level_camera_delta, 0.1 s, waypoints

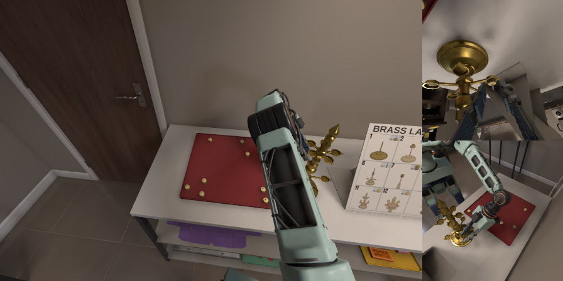R 414 586 519, 58 71 -39, 55 0 83, 32. Camera 727, 0 70 71, 100 0 0

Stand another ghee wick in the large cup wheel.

R446486534502465503500
